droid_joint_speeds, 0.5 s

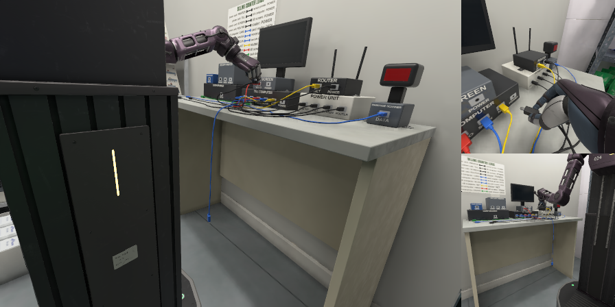R joints 16 6 101 108 -44 -66 82, -16 -587 960, 2 -59 -81, -100 -5 2, 2, tips 13 29 104, 13 48 105, 6 38 52, -9 35 48, -18 35 43. Torso joints 813. Base. Camera -529 117 939, 63 -71 -31, -74 -67 6

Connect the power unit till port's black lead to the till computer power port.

[-0.12, 0.52, 0.23, -1.02, -0.36, 0.15, 0.60, 1.00, 0.000, 0.000, 0.000, 0.000, 0.000, 0.000, 0.000, 0.000, 0.000, 0.000, 0.000, 0.000, 0.000, 0.000, 0.000, 0.000, 0.000, 0.000, 0.000]
